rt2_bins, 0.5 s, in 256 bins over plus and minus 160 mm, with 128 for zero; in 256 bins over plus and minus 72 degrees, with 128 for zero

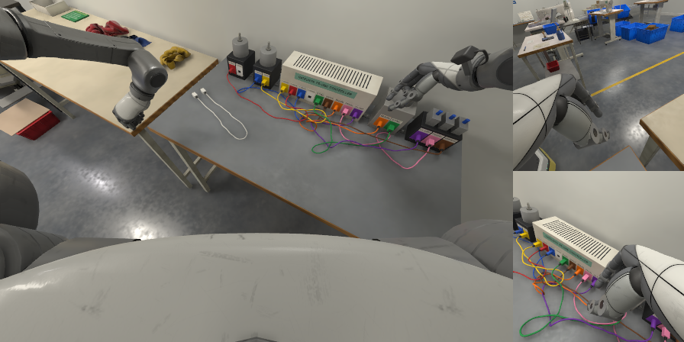R 529 -395 1047, 9 33 -94, 96 -26 0, 13, tips 15 30 134, 17 71 135, 7 47 80, -11 43 71. L 591 458 906, 27 33 -91, 78 -63 0, 12, tips 15 -30 135, 17 -71 136, 7 -47 81, -11 -43 72. Base. Head 0 62. Camera 119 -1 1389, 47 0 -88, 0 -100 0

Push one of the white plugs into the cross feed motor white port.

0 127 129 129 128 128 128 223 128 128 128 128 128 128 128 128 128 128 128 128 127 129 129 128 128 128 226 128 128 128 128 128 128 128 128 128 128 128 128 140 130 123 128 128
